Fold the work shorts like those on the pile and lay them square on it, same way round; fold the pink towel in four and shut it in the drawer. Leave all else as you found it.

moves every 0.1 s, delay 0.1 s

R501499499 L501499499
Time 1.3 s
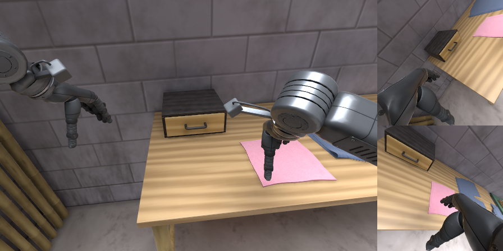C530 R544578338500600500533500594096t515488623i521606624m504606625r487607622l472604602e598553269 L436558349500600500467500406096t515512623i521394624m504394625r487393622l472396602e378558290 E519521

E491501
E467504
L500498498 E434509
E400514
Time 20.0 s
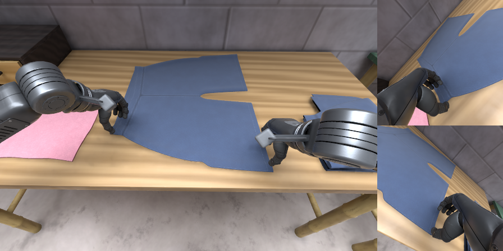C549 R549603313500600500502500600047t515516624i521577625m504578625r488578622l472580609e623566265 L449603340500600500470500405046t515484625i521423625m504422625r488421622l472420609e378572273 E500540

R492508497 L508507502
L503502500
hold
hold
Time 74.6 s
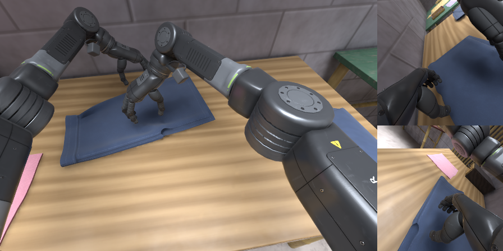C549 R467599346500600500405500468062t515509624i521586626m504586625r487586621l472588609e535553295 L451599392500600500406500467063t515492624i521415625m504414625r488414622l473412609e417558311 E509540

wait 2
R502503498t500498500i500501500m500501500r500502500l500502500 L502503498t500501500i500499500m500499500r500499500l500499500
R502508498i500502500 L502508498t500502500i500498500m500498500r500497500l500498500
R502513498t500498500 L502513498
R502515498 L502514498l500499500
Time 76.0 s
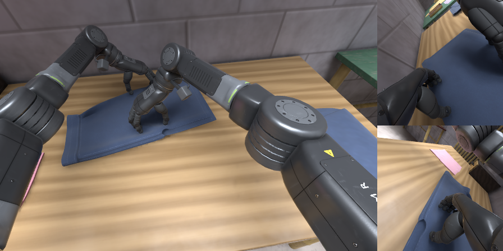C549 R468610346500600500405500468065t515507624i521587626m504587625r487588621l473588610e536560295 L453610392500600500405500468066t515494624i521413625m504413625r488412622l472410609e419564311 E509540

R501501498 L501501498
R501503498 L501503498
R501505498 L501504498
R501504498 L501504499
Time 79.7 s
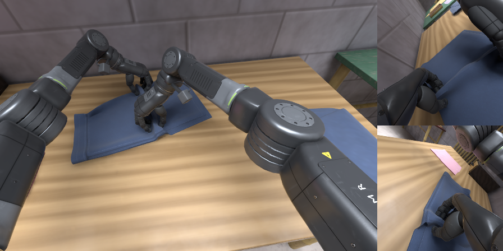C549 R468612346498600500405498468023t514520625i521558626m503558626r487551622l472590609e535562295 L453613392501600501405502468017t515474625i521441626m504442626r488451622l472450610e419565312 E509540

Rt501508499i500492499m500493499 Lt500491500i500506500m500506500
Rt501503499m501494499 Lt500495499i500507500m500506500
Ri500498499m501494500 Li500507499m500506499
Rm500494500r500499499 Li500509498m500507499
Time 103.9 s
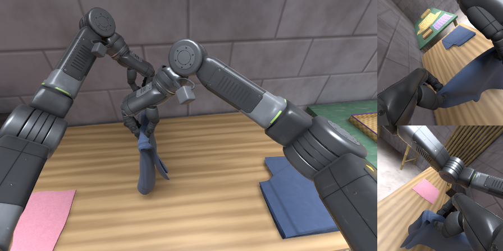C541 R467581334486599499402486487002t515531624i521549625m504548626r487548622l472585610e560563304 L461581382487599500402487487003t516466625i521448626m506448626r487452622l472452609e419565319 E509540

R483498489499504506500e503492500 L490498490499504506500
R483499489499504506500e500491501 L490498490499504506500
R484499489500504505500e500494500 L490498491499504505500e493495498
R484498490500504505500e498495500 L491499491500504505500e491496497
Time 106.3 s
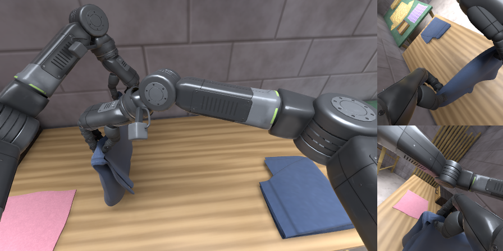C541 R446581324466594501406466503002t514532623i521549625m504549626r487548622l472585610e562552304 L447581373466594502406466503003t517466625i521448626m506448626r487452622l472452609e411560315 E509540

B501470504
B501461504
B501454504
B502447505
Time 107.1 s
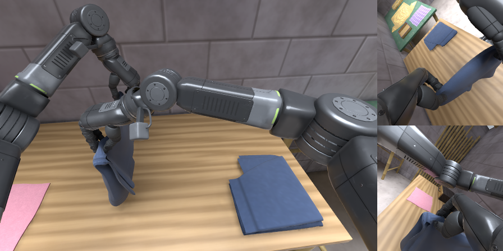C541 R446581324466594501406466503002t514532623i521549625m504549626r487548622l472585610e564552305 L447581373466594502406466503003t517466625i521448626m506448626r487452622l472452609e413559315 E509540

B502426508
B502425508
L502497498500500500500 B502427508
B503427507
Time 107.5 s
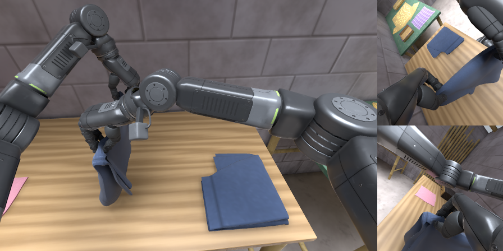C541 R446581324466594501406466503002t514532623i521549625m504549626r487548622l472585610e563552305 L447581373466594502406465503003t517466625i521448626m506448626r487452622l472452609e412559315 E509540

B503430507
B502433507
B502438507
B502443506
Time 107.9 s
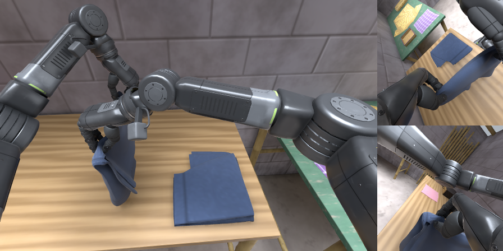C541 R445581324466594501406466503002t514532623i521549625m504549626r487548622l472585610e562552304 L446581373466594502406466503003t517466625i521448626m506448626r487452622l472452609e411559315 E509540

B502449506
B501456505
B501464504
B501473503
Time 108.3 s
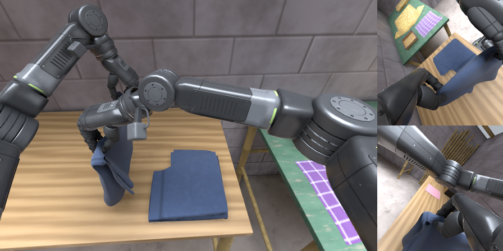C541 R445581324466594501406466503002t514532623i521549625m504549626r487548622l472585610e560552305 L446581373466594502406466503003t517466625i521448626m506448626r487452622l472452609e409559315 E509540

B501481502
B500490501
hold
hold
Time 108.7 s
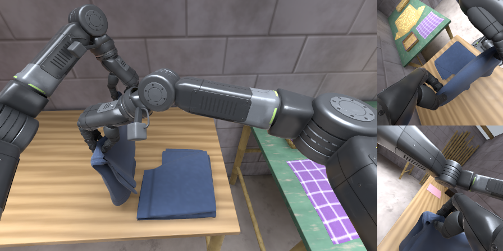C541 R445581324466594501406466503002t514532623i521549625m504549626r487548622l472585610e558552305 L446581373466594502406466503003t517466625i521448626m506448626r487452622l472452609e407559315 E509540

hold
hold
hold
hold
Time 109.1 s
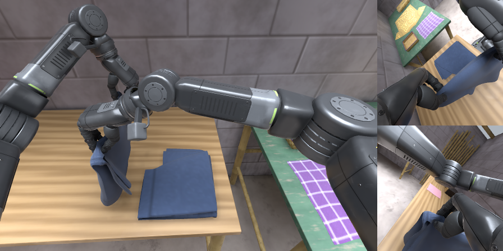C541 R446581324466594501406466503002t514532623i521549625m504549626r487548622l472585610e560552305 L447581373466594502406466503003t517466625i521448626m506448626r487452622l472452609e409559316 E509540

hold
hold
hold
hold
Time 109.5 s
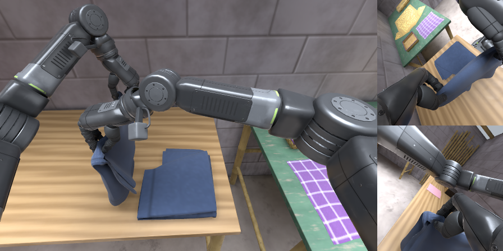C541 R445581324466594501406466503002t514532623i521549625m504549626r487548622l472585610e559552305 L447581373466594502406466503003t517466625i521448626m506448626r487452622l472452609e409559316 E509540

hold
E506504
E521514
E535524
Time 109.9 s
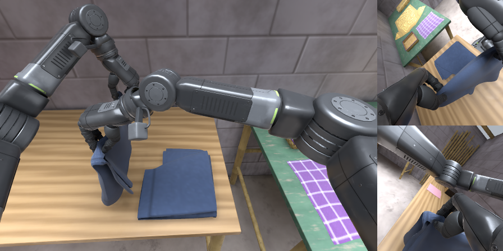C541 R446581325466594502406466504002t514532623i521549625m504549626r487548622l472585610e560551304 L448581373466594502406466504003t517466625i521448626m506448626r487452622l472452609e410559317 E509540

E536524
hold
hold
hold
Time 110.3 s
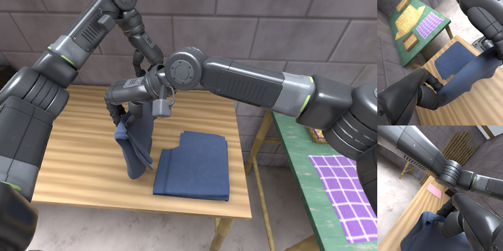C546 R459579332466594506407466516002t514532623i521549625m504549626r487548622l472585610e570550296 L467579380467594506407466516003t517466625i521448626m506448626r487452622l472452609e422557328 E517545

hold
hold
hold
hold
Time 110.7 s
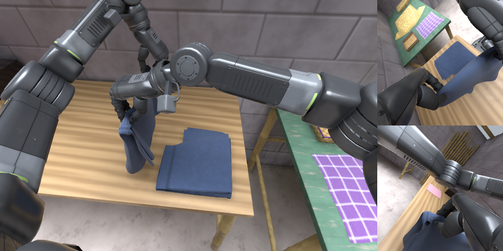C547 R460579332466594506407466517002t514532623i521549625m504549626r487548622l472585610e570550296 L469579380467594507408466517003t517466625i521448626m506448626r487452622l472452609e422557329 E517546

hold
hold
hold
hold
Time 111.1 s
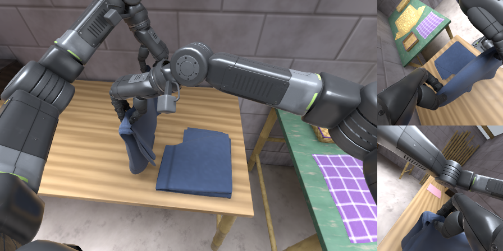C547 R460579332466594506407466517002t514532623i521549625m504549626r487548622l472585610e570550296 L469579380467594507408466517003t517466625i521448626m506448626r487452622l472452609e422557329 E517546

hold
hold
hold
hold
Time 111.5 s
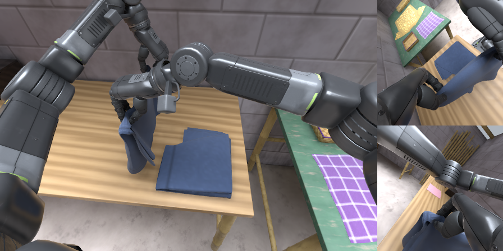C547 R460579332466594506407466517002t514532623i521549625m504549626r487548622l472585610e570550296 L469579380467594507408466517003t517466625i521448626m506448626r487452622l472452609e422557329 E517546

hold
hold
hold
hold
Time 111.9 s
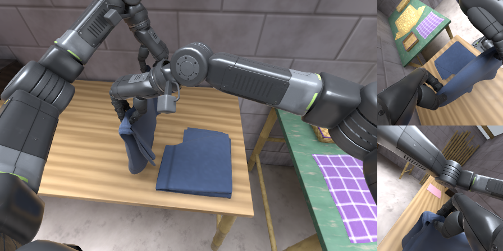C547 R460579332466594506407466517002t514532623i521549625m504549626r487548622l472585610e570550296 L469579380467594507408466517003t517466625i521448626m506448626r487452622l472452609e422557329 E517546

hold
hold
hold
hold
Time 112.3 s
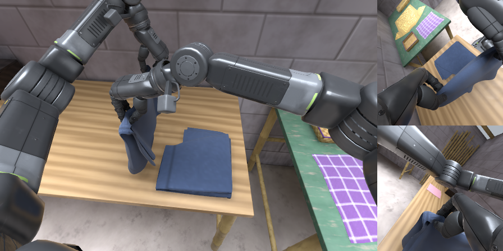C547 R460579332466594506407466517002t514532623i521549625m504549626r487548622l472585610e570550296 L469579380467594507408466517003t517466625i521448626m506448626r487452622l472452609e422557329 E517546

hold
hold
hold
hold
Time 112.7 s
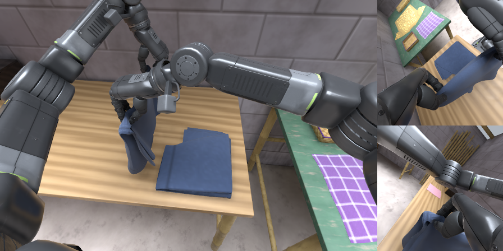C547 R460579332466594506407466517002t514532623i521549625m504549626r487548622l472585610e570550296 L469579380467594507408466517003t517466625i521448626m506448626r487452622l472452609e422557329 E517546

hold
hold
hold
hold
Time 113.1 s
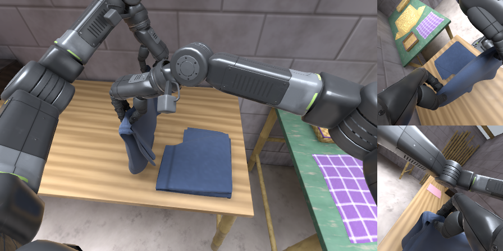C547 R460579332466594506407466517002t514532623i521549625m504549626r487548622l472585610e570550296 L469579380467594507408466517003t517466625i521448626m506448626r487452622l472452609e422557329 E517546

hold
hold
hold
hold
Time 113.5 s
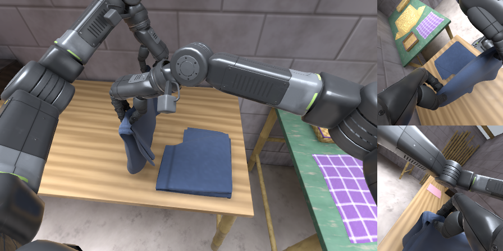C547 R460579332466594506407466517002t514532623i521549625m504549626r487548622l472585610e570550296 L469579380467594507408466517003t517466625i521448626m506448626r487452622l472452609e422557329 E517546

hold
hold
R498502499 L498502499
R495505500 L495506500e494500498
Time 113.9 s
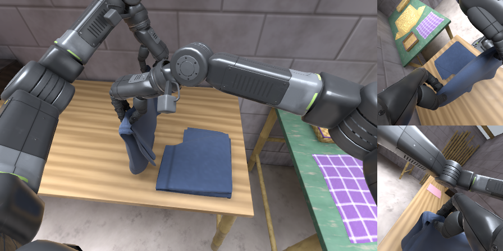C547 R460579332466594506407466517002t514532623i521549625m504549626r487548622l472585610e570550296 L469579380467594507408466517003t517466625i521448626m506448626r487452622l472452609e422558329 E517546

R492509500 L491509500e490498497
R490511501 L489510501e489499496
R489512501 L489511501500499500500
R490512501 L490512501
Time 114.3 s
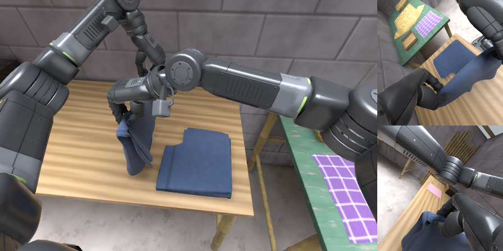C547 R456584333466594506407466517002t514532623i521549625m504549626r487548622l472585610e566553297 L465583381467594507408466517003t517466625i521448626m506448626r487452622l472452609e418558327 E517546

R492509501 L491510500
R494507500 L493507500
R497503499 L496503499
R499501498
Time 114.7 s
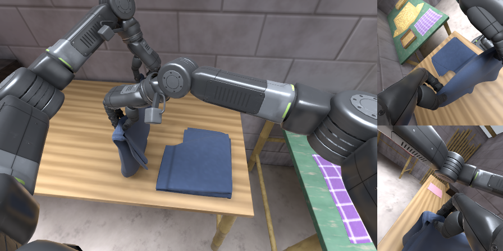C547 R453588334466594506407466517002t514532623i521549625m504549626r487548622l472585610e563555297 L461588381467594506407466516003t517466625i521448626m506448626r487452622l472452609e416560326 E517546

hold
hold
hold
hold
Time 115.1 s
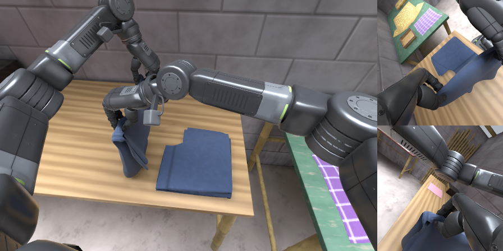C547 R453588334466594506407466517002t514532623i521549625m504549626r487548622l472585610e563555297 L461588381467594506407466516003t517466625i521448626m506448626r487452622l472452609e416560326 E517546

hold
L502498499
hold
hold
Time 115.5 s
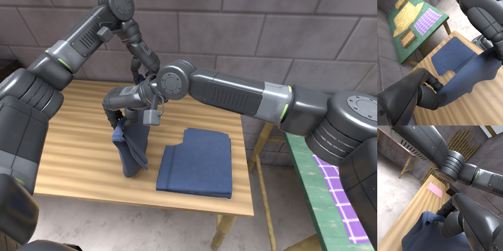C547 R453588334466594506407466517002t514532623i521549625m504549626r487548622l472585610e563555297 L461588382467594506407466516003t517466625i521448626m506448626r487452622l472452609e416560326 E517546

hold
hold
hold
hold
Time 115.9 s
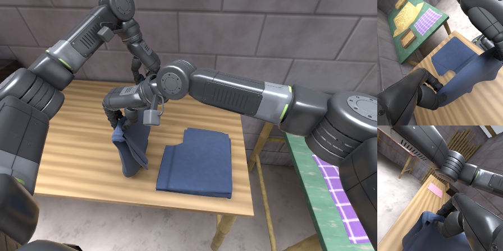C547 R453588334466594506407466517002t514532623i521549625m504549626r487548622l472585610e563555297 L461588382467594506407466516003t517466625i521448626m506448626r487452622l472452609e416560326 E517546

R501502498500499500500e497517500 L501502499e503508501
R501509498e495539500 L501509499e506520503
R501519499e493556500 L501519499e508533504
R501525499e492559499 L501526499e507538504
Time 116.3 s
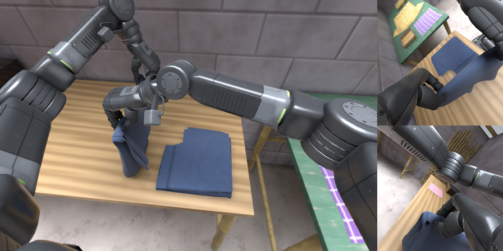C547 R453588333466594506407466516002t514532623i521549625m504549626r487548622l472585610e562565297 L461588381467594506407466516003t517466625i521448626m506448626r487452622l472452609e418564327 E517546

R501528499e492555499 L501528499500500501500e506538503
R500525498e492548499 L501525498e505534503
R500520498e493539501 L501520498e504530504
R501518498e493537501 L501518498e504529504
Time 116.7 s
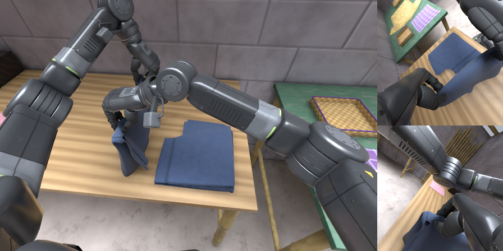C548 R452590331466594506407466516002t515532623i521549625m504549626r487548622l472585610e558575294 L460590379466594506408466516003t517466625i521448626m506448626r487452622l472452609e419569325 E517546

R501519499e493538501 L501519498e504530504
R501515498e492536501 L501515498e504528505
R500507498e491526501 Le505520505
Re494513500
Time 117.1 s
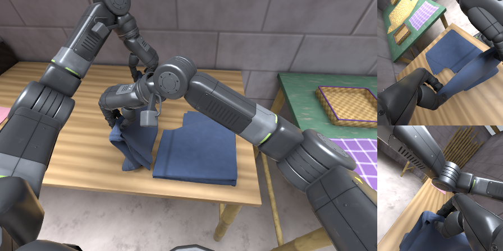C549 R451587328466594506407466516002t515532623i521549625m504549626r487548622l472585610e555579291 L459587375466594506408466516003t517466625i521448626m506448626r487452622l472452609e419570324 E517546

L500496498
L500498498
hold
hold
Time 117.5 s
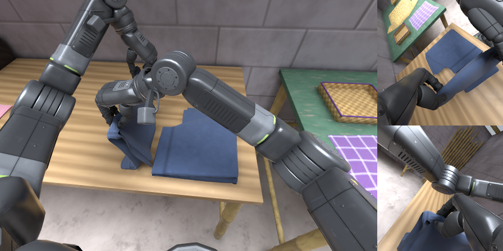C549 R451586327466594506407466516002t515532623i521549625m504549626r487548622l472585610e554579291 L459586375466594506408466516003t517466625i521448626m506448626r487452622l472452609e419569324 E517546

hold
hold
hold
hold
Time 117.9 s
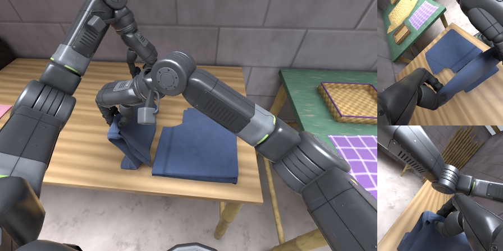C549 R451586327466594506407466516002t515532623i521549625m504549626r487548622l472585610e554579291 L459586375466594506408466516003t517466625i521448626m506448626r487452622l472452609e419569323 E517546

R501498498
hold
hold
hold
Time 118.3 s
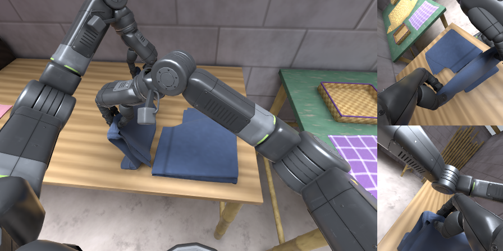C549 R451586327466594506407466516002t515532623i521549625m504549626r487548622l472585610e554579291 L459586375466594506408466516003t517466625i521448626m506448626r487452622l472452609e419569324 E517546

hold
R508499498500501501500e509498500 L508499498e501497501
R515499497500501502500e520495501 L515500498500499501500e502494502
R522499497e528492501 L522499497e504491503
